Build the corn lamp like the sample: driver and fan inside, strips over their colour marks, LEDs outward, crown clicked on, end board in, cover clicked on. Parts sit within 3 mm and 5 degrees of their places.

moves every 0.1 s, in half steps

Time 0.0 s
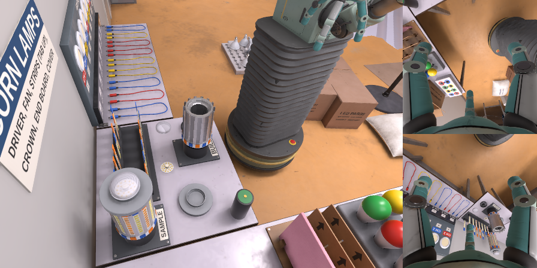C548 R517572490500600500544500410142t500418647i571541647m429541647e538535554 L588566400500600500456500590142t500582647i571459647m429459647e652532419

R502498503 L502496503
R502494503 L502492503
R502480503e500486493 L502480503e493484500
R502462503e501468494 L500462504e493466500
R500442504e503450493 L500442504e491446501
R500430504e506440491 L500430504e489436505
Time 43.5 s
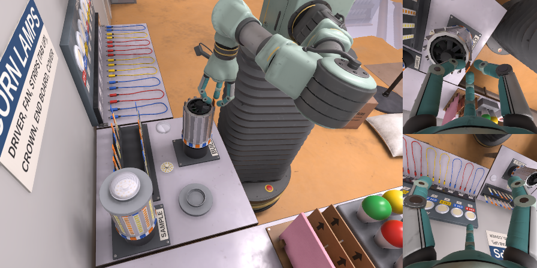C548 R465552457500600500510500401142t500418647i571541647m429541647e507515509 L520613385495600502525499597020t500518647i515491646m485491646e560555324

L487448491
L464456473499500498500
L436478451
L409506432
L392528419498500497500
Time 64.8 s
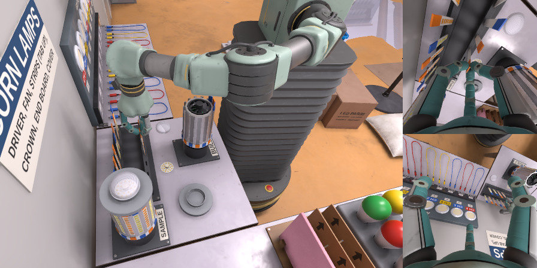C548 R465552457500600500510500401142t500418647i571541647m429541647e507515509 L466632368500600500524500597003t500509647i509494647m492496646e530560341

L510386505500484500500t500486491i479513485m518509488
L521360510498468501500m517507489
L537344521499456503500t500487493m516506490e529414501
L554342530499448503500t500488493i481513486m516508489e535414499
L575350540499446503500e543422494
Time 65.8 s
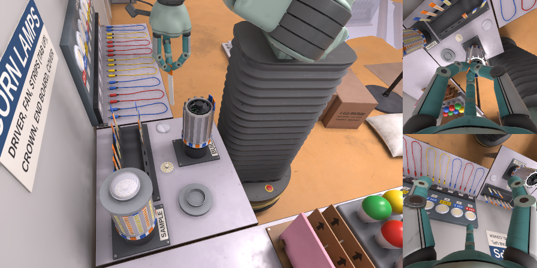C548 R465552457500600500510500401142t500418647i571541647m429541647e507515509 L491582381497600498465501594000t500507645i507495647m493498645e546534338

L626438564497450499500
L613458559497458499500
L586488545499468498500
L558510532500480500500
L530520517
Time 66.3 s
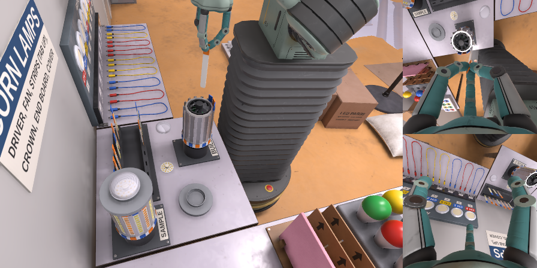C548 R465552457500600500510500401142t500418647i571541647m429541647e507515509 L512575392497600495440502580000t500507645i507495647m493498645e551530337

L514516508500496500500
L505508504
hold
L502500503
hold
hold
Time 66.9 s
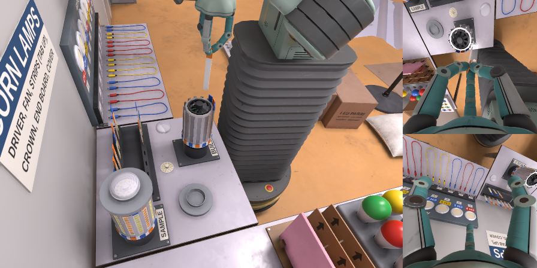C548 R465552457500600500510500401142t500418647i571541647m429541647e507515509 L513577392497600495439502579000t500507645i507495647m493498645e551532337

hold
L504500502497504499500t500489494i480513485
L504502502494510499500
L505502504
L503504505
L502510503497502499500
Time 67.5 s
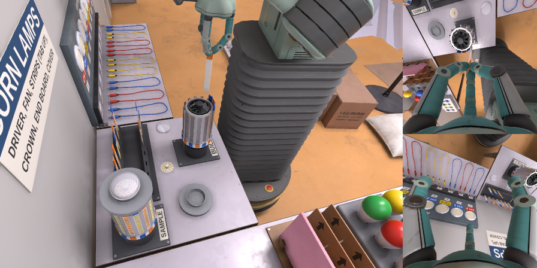C548 R465552457500600500510500401142t500418647i571541647m429541647e507515509 L513578392498600493442504582000t500507646i507495647m493498645e550531337

L502520503
L503530501
L502538503
L502546503
L502556503
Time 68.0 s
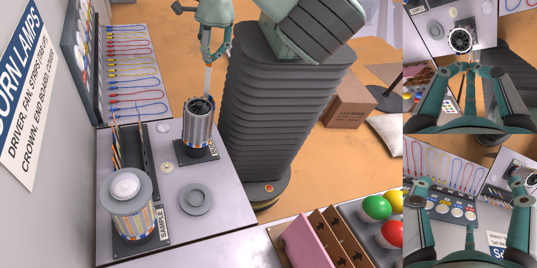C548 R465552457500600500510500401142t500418647i571541647m429541647e507515509 L513584392498600492443505582000t500507646i507495647m493498645e549534336

L502572503
L503586501
L503594501
L504596502
L502586503
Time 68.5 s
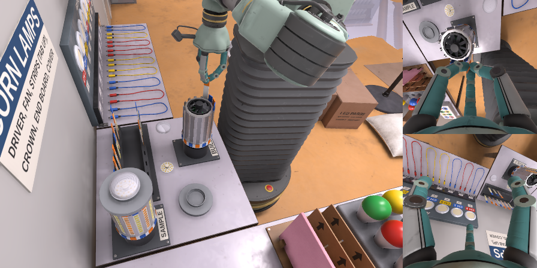C548 R465552457500600500510500401142t500418647i571541647m429541647e507515509 L513602392498600492443505582000t500507646i507495647m493498645e546544334

L502574503
L502554503
L504536502e496516498
L504520502
L502508503
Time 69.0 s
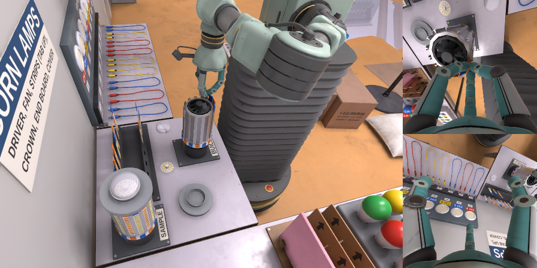C548 R465552457500600500510500401142t500418647i571541647m429541647e507515509 L513613392498600493443505582000t500507646i507495647m493498645e544550333

hold
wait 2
L502498503t500494497i489507493m509504495
L502500503t500499500i499500500m501500500
Lt500502500i501499500m499499500
Lt500503500i502499500m498499500
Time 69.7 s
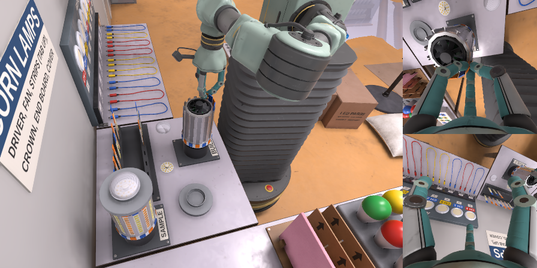C548 R465552457500600500510500401142t500418647i571541647m429541647e507515509 L513614392498600493443505582003t500509646i509493648m492497645e544550333

Lt500504499i503499499m497498499
Lt500507500i506497499m494496500
Li506497499m494495501
Lt500505501i505498500
Lm497497501
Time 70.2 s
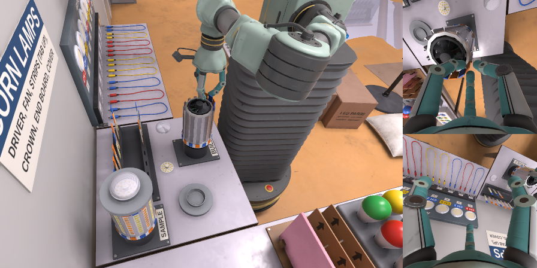C548 R465552457500600500510500401142t500418647i571541647m429541647e507515509 L513614392498600493443505582017t500516646i515491646m486493646e544550333

L501492502m498498501
L501484502t500501500
L501468502
L498452501
L478450495500510500500
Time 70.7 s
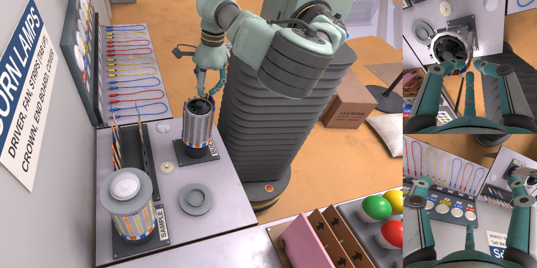C548 R465552457500600500510500401142t500418647i571541647m429541647e507515509 L513611392498600493443505582020t500518646i516491646m485491646e544548334

L446464487502522499500
L410490477503540498500
L381520469503554498500
L364544465505564497500
L359560464505568497500
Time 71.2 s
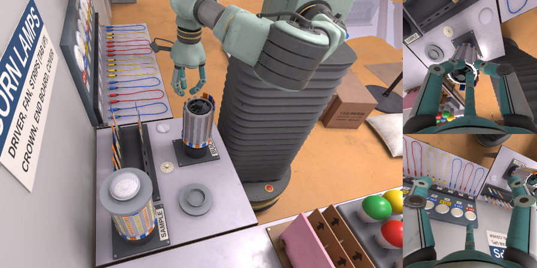C548 R465552457500600500510500401142t500418647i571541647m429541647e507515509 L495609388498600496466503594020t500518646i516491646m485491646e541547336

L360568463505568497500
L365574463503568498500
L377576467503564498500
L395576472502558499500
L424572482502544499500
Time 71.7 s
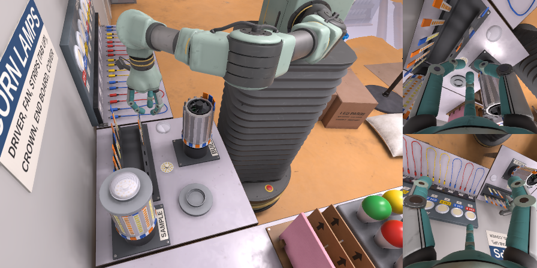C548 R465552457500600500510500401142t500418647i571541647m429541647e507515509 L469624380500600500511500599020t500518646i516491646m485491646e528554344

L456566490501528502500
L482550497
L496532500
L501514502
L502504503
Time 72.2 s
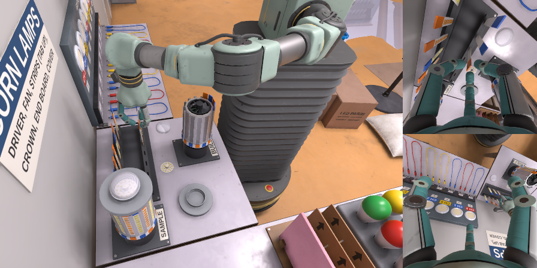C548 R465552456500600500510500401142t500418647i571541647m429541647e507515509 L463635378500600500523500597020t500518646i516491646m485491646e524560347

hold
L502498503
hold
hold
L504498502t500496500i496502500m504502500
hold
